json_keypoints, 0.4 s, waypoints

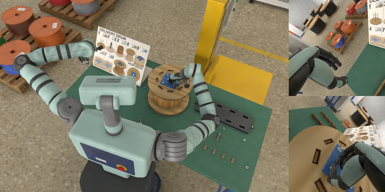R 512 -125 203, 0 0 -100, 17 98 0, 5, tips 15 26 90, 15 49 92, 6 36 58. L 398 376 348, 0 0 -100, -41 -91 0, 27, tips 13 -20 104, 18 -59 105, 3 -59 105. Base. Camera -332 -259 1289, 54 21 -82, 34 -94 -1
{"right": {"points": [511.9, -124.7, 323.0, 509.4, -137.2, 203.0, 513.7, -113.0, 202.9], "thumb": [14.7, 25.7, 90.2], "index": [15.2, 49.5, 91.9], "middle": [5.5, 36.3, 57.9]}, "left": {"points": [397.7, 376.6, 468.2, 388.6, 355.2, 348.2, 407.6, 397.7, 348.2], "thumb": [12.6, -20.0, 104.0], "index": [17.8, -58.9, 105.1], "middle": [3.3, -59.3, 105.1]}, "base": [0.0, 0.0, 0.000]}

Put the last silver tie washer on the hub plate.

{"right": {"points": [511.5, -124.9, 318.1, 509.3, -135.8, 198.2, 513.0, -114.8, 198.1], "thumb": [14.8, 27.8, 89.3], "index": [16.0, 47.0, 90.1], "middle": [5.5, 36.3, 58.5]}, "left": {"points": [397.6, 376.6, 468.3, 388.4, 355.1, 348.3, 407.5, 397.6, 348.3], "thumb": [12.7, -19.9, 104.0], "middle": [3.4, -58.8, 105.1]}, "base": [0.0, -0.1, 0.000]}
